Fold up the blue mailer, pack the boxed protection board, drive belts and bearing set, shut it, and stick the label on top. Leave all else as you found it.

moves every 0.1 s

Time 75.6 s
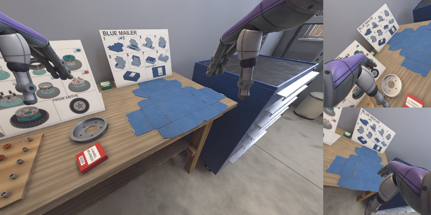C537 R535524307500600500486500599096t515488623i521606624m504606625r487607622e606507272 L439525305500600500514500401096t515512623i521394624m504394625r487393622e384510245 E492537

hold
R500499500 L500498500
R500495500e498500504 L500495500e501500504
R500489499e497498506 L500490499e501499506
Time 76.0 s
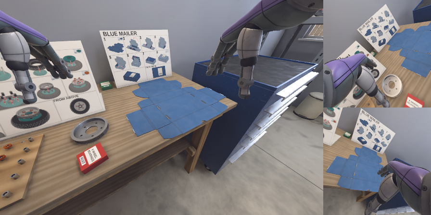C537 R535524307500600500486500599096t515488623i521606624m504606625r487607622e606509273 L439525305500600500514500401096t515512623i521394624m504394625r487393622e385512246 E492537

R500486500e497494506 L500486499e502494505
R500482500e496489505 L500481500e502489505
R500478499e496485504 L500478500e503486505
R500474500501500500500e495483504 L500474500e504484505
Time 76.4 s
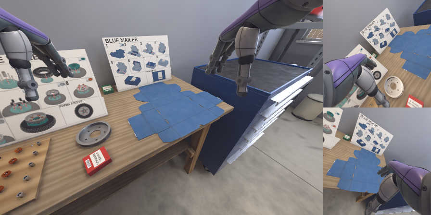C537 R535523309500600500486500599096t515488623i521606624m504606625r487607622e604513277 L439524307500600500514500401096t515512623i521394624m504394625r487393622e385516250 E492537

R500474500e495483504 L500474500501500500500e504483505
R500475500e496482502 L500475500e503483503
R500478500e497482501 L500478500e503483502
R500479500e497483501 L500479500e503483502
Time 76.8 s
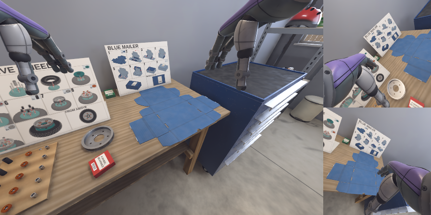C537 R534521311500600501486499599096t515488623i521606624m504606625r487607622e602514280 L438522309500600501514501401096t515512623i521394624m504394625r487393622e387517253 E492537

R500481500e498484500 L500481500e502484501
R500481500e498484500 L500481500e502484501
R500481500e498484500 L500481500e502484501
R500481499e499484499 L500481500e502484501
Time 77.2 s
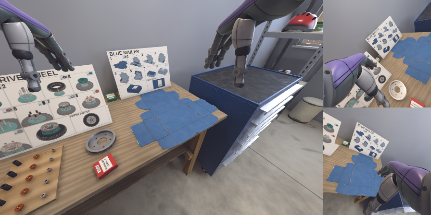C537 R534520312500600501486499599096t515488623i521606624m504606625r487607622e601514282 L438521310500600501514501401096t515512623i521394624m504394625r487393622e387518255 E492537

R500483499e499484499 L500482499e502484500
R500481500e499483499 L501482499e502483500
R500478500e498481499 L501479500e503481500
R500481500e499482498 L500480500e502482499
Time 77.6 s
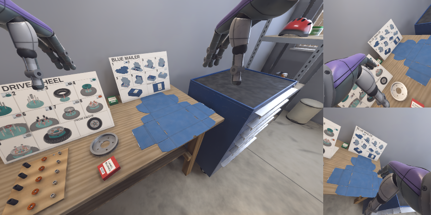C537 R534520314500600501486499599096t515488623i521606624m504606625r487607622e600515284 L438521312500600501514501401096t515512623i521394624m504394625r487393622e388519258 E492537

R500481499501500500500e500482497 L500480499e502482498
R500480499e500481497 L500480499501500500500e502482498
R500479500e499480497 L500479500e502481498
R500476500e499477495 L500476500e503478497
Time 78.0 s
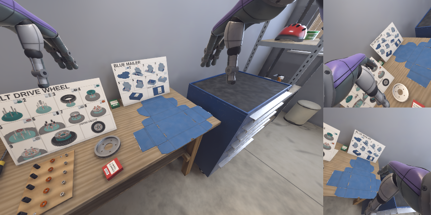C537 R534521318500600502486498599096t515488623i521606624m504606625r487607622e599517286 L438522316500600502514502401096t515512623i521394624m504394625r487393622e389521260 E492537

R500482499e500481495 L500482500e503482497
R500482499e500482495 L500483499e503483496
R500479500e500479493 L500479500e504479495
R500479500e500478492 L500479500e504479494
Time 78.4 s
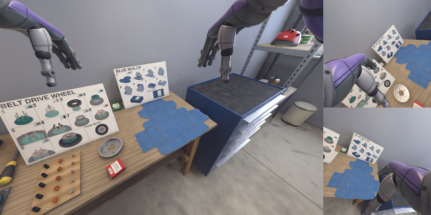C537 R533523322500600502486498599096t515488623i521606624m504606625r487607622e598517288 L437524320500600502514502401096t515512623i521394624m504394625r487393622e389521263 E492537

R500481500e499480492 L500481500e505481494
R500485501e500482490 L500485501e505484493
R500489502499500500500e501483488 L500489501e505485491
R500495502e500491493 L499496502499500500500e505493495
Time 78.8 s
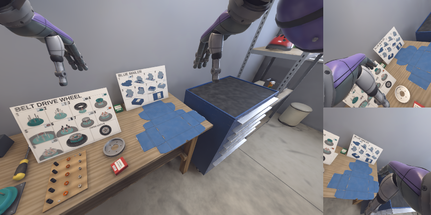C536 R532526331500600501486499599096t515488623i521606624m504606625r487607622e597520292 L436528329500600501514501401096t515512623i521394624m504394625r487393622e390525268 E492537

R499500502499500500500 L499501503e504501501
R499503502 L500503502499500500500e502504504
R500499501 L500499500
hold
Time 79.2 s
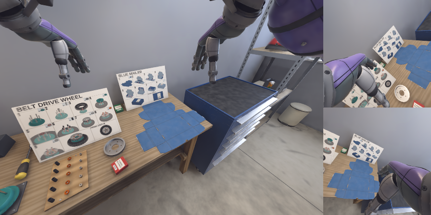C537 R532528332500600499486501599096t515488623i521606624m504606625r487607622e597520292 L435529330500600500514500401096t515512623i521394624m504394625r487393622e391526269 E492537

hold
hold
B500499501
B502496502
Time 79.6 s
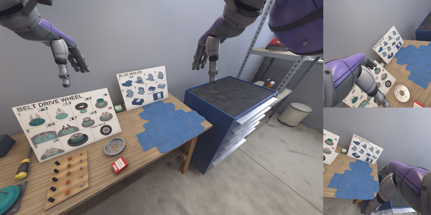C537 R532528332500600500486500599096t515488623i521606624m504606625r487607622e597520292 L435529330500600500514500401096t515512623i521394624m504394625r487393622e391526269 E492537

B503493504
B504489506
B506486508
B507483510
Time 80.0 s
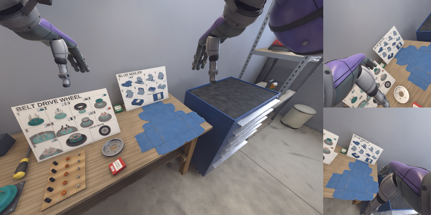C536 R532528332500600500486500599096t515488623i521606624m504606625r487607622e597520292 L435529330500600500514500401096t515512623i521394624m504394625r487393622e391526269 E492537

B508480513
B509477514
B511474516
B512472517
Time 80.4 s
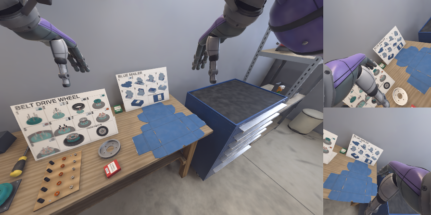C536 R532528332500600500486500599096t515488623i521606624m504606625r487607622e596520291 L435529330500600500514500401096t515512623i521394624m504394625r487393622e390526269 E492537

B513469518
B513468519
L501499500 B514466521
B515464522
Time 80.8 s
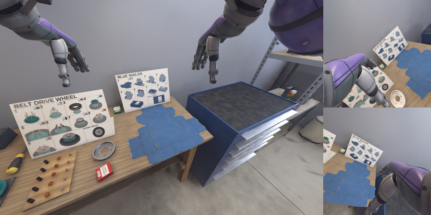C536 R532528332500600500486500599096t515488623i521606624m504606625r487607622e595520291 L436529330500600500514500401096t515512623i521394624m504394625r487393622e390526269 E492537

B515464522
B516462523
B516462523
B516462522
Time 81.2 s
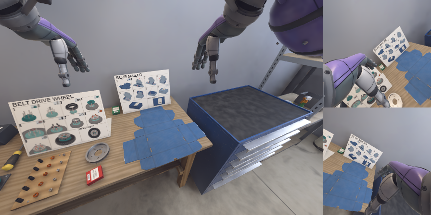C537 R532528332500600500486500599096t515488623i521606624m504606625r487607622e596520292 L436529330500600500514500401096t515512623i521394624m504394625r487393622e391526269 E492537

B516462523
B516462523
B516463523
B515464522
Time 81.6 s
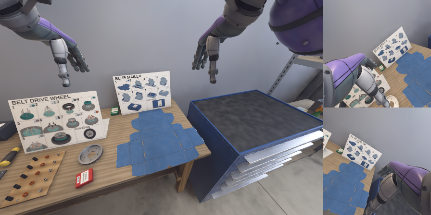C537 R532528332500600500486500599096t515488623i521606624m504606625r487607622e596520292 L436529330500600500514500401096t515512623i521394624m504394625r487393622e391526269 E492537

B514465521
B514466520
B513469519
B513470518
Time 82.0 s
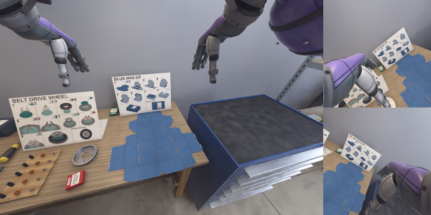C537 R532528332500600500486500599096t515488623i521606624m504606625r487607622e595520291 L436529330500600500514500401096t515512623i521394624m504394625r487393622e390526269 E492537

B511472517
B510475515
B509478513
B508481511
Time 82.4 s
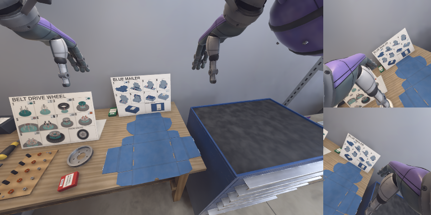C537 R532528332500600500486500599096t515488623i521606624m504606625r487607622e595520291 L436529330500600500514500401096t515512623i521394624m504394625r487393622e390526269 E492537

B507484510
B505487508
B503491506
B502494504
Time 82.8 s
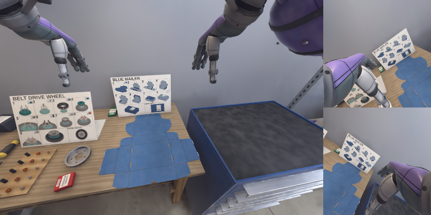C537 R532528332500600500486500599096t515488623i521606624m504606625r487607622e596520292 L436529330500600500514500401096t515512623i521394624m504394625r487393622e391526269 E492537

hold
hold
hold
hold
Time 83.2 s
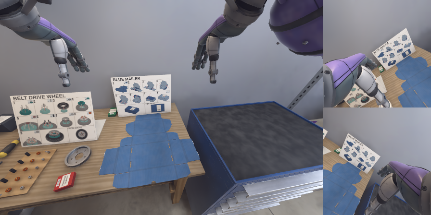C537 R532528332500600500486500599096t515488623i521606624m504606625r487607622e597520292 L436529330500600500514500401096t515512623i521394624m504394625r487393622e391526269 E492537

hold
E500501
E504514
E512541
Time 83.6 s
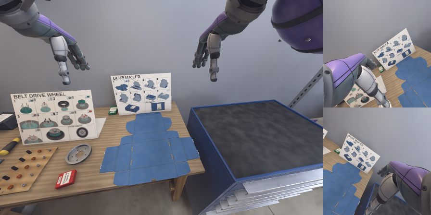C538 R532527332500600500487500599096t515488623i521606624m504606625r487607622e597519292 L436528331500600500513500401096t515512623i521394624m504394625r487393622e391525270 E492539

E520572
E526594
E526595
E520573
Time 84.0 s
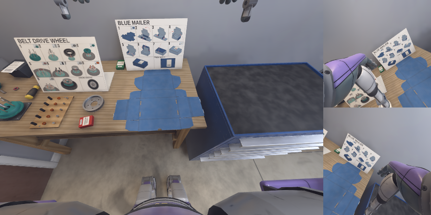C557 R542520333500600500496500600096t515488623i521606624m504606625r487607622e602513287 L446521340500600500504500400096t515512623i521394624m504394625r487393622e396519284 E498557

hold
hold
hold
hold
hold
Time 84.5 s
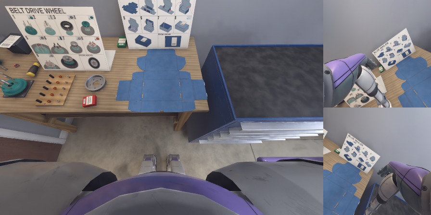C565 R546518333500600500500500600096t515488623i521606624m504606625r487607622e605510285 L450519345500600500500500400096t515512623i521394624m504394625r487393622e398516291 E500566

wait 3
Li498500500m500512501r500507501
Li496500500m500543488r500533498
Li495500500m501558464r501561474
Lm502543455r502554453
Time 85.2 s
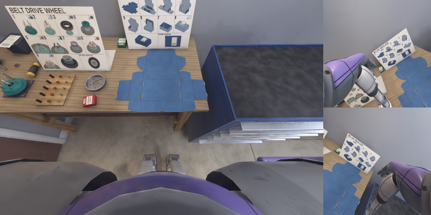C565 R546518333500600500500500600096t515488623i521606624m504606625r487607622e605510285 L450519345500600500500500400081t515512623i517394624m504438612r490431617e398516291 E500566

Li498500500m502519467r499528452
Lm501504486r500507473
Lm500502493r501501489
Lm500500495r501500495
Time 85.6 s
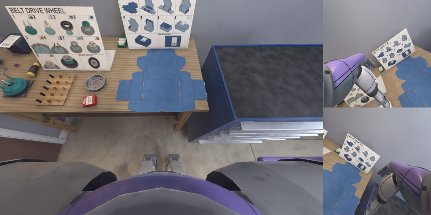C565 R546518333500600500500500600096t515488623i521606624m504606625r487607622e605510285 L450519345500600500500500400072t515512623i515395624m506456578r489460569e398516291 E500566

Rm500499500
Ri498500500m500488501r500494501
Ri496500500m500457488r500467498
Ri495500500m502442464r502439474
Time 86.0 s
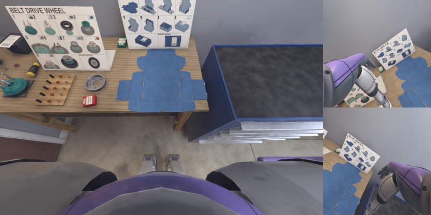C565 R546518333500600500500500600094t515488623i519606624m504588624r487595623e605510285 L450519345500600500500500400072t515512623i515394624m506456574r490460566e398516291 E500566

Rm502457455r502446453
Ri498500500m502482466r505472451
Rr502493474
Rm500498493r500498492
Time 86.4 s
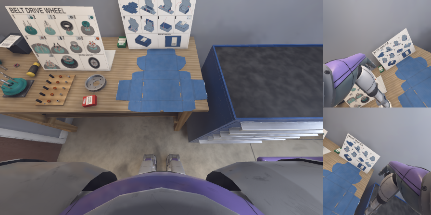C565 R546518333500600500500500600072t515488623i516605624m506544579r490540571e605510285 L450519345500600500500500400072t515512623i515394624m506456574r490460566e398516291 E500566

Rm500499496r500500495
hold
R498502500499499501500
R495504501498498503500
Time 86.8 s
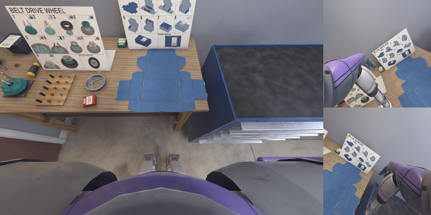C565 R545518333499600499500501600072t515488623i515606624m506543575r490540566e605511285 L450519345500600500500500400072t515512623i515394624m506456574r490460566e398516291 E500566

R491507501497497504500
R487510501496495506500e501505500
R484512501495494509500e502506499
R481514500494493511500e502508500
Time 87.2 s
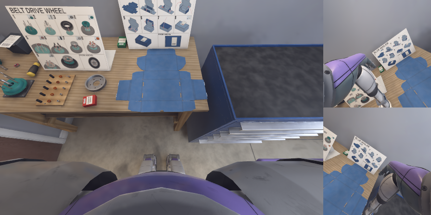C565 R541521334492600495494505600072t515488623i515606624m506543575r490540566e605513286 L450519345500600500500500400072t515512623i515394624m506456574r490460566e398516290 E500566

R477516500493492514500e502511501
R474515499492492517500e502512500
R471514498490493519500e501513500
R470513497489494522500e501515500
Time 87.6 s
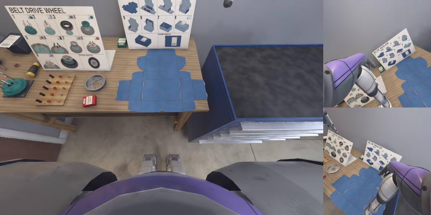C565 R527528333469593479478515596072t515488623i515606624m506543575r490540566e605518286 L450519345500600500500500400072t515512623i515394624m506456574r490460566e398516291 E500566

R469511498488495525500e502517499
R470507500488497527500e502518499
R471502502487499529500e502518498
R473500506485502532500e503520497
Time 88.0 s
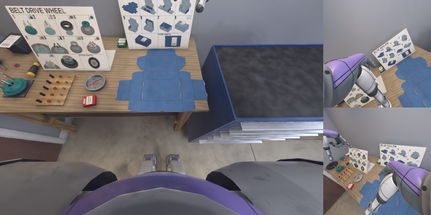C565 R514531332441572463467521592072t515488623i515606624m506543575r490540566e606525286 L450519345500600500500500400072t515512623i515394624m506456574r490460566e398516291 E500566

R479496512484506533500e503520495
R486496521483511535500e503523494
R495495529482515535500e503522493
R505501538480519534500e503523492
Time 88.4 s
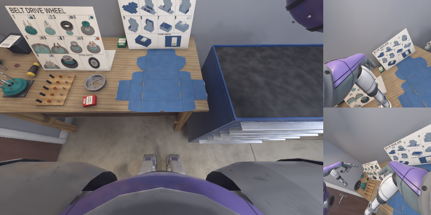C565 R505527340409517462467527590072t515488623i515606624m506543575r490540566e607534284 L450519345500600500500500400072t515512623i515394624m506456574r490460566e398516291 E500566

R516508547480524532500e503522491
R528520554478529531500e503523489
R540534557476533528500e503523488
R552550556475537524500e503521487
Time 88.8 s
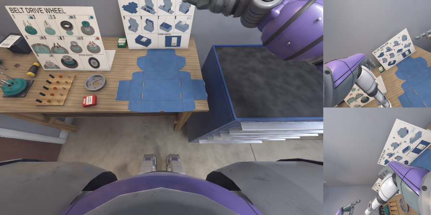C565 R516533364405468504488545588072t515488623i515606624m506543575r490540566e607544280 L450519345500600500500500400072t515512623i515394624m506456574r490460566e398516290 E500566

R564567550473540521500e503520486
R574584540471542516500e503520485
R581599523470544511500e502519484
R584609503468544506500e502517484
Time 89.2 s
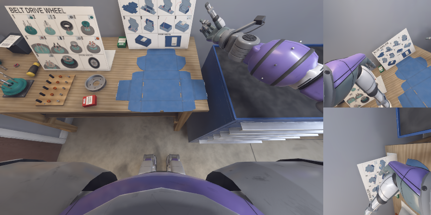C565 R544562383433461563517575564072t515488623i515606624m506543575r490540566e609553273 L450519345500600500500500400072t515512623i515394624m506456574r490460566e398516290 E500566

R585612481467543503500e502515484
R568597473468540507500
R528553486475534520500
R501501503501499500500t500502501i499510497 L502503504
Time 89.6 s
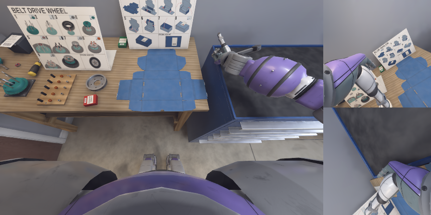C565 R573594383475488596534592520066t515488623i516595627m506543574r490540566e610555272 L450519345501600501500501400072t515512623i515394624m506456574r490460566e399517292 E500566

Ri498512496m500501500
Ri498515495 L502496500
Ri498516495r499500500
Ri498517494
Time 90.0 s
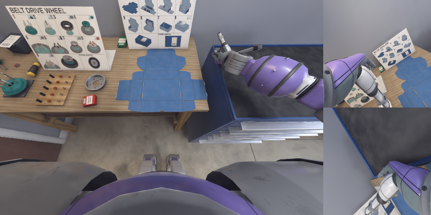C565 R573593382476488596534592520064t515490624i515595626m506544574r490540566e609555271 L450519345500600500500500400072t515512623i515394624m506456574r490460566e398516291 E500566

Ri499517494
Ri500517493
Ri500518493r501500500 L501501501
Ri500519492 L502503503499502500500
